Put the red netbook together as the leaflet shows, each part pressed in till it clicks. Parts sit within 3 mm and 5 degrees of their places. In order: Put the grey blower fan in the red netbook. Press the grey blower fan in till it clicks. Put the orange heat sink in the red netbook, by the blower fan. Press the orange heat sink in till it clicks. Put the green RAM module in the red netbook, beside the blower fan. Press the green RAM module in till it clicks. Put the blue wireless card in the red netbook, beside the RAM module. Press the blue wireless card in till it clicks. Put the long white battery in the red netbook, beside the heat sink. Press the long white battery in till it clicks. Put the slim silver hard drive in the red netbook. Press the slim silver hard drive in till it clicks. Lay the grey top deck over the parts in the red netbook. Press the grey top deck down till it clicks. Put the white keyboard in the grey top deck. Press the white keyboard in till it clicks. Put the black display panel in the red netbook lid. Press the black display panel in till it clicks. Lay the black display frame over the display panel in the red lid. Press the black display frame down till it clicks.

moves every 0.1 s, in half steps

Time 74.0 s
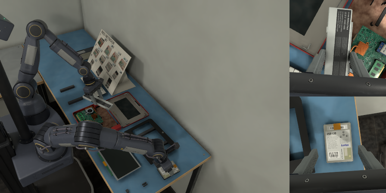C544 R545785411530593518552500414084e460692387 L447778516529594482447500415051e373670537

L542512447500536500500
L540514447500538500500
L536518451500536498500
L529524460500532498500
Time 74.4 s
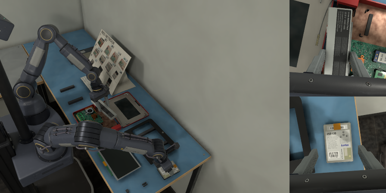C544 R545785411530593518552500414084e460692387 L456782504523594474425500434051e386677538

L518526475500522500500
L507524488500514500500
L500512496
hold
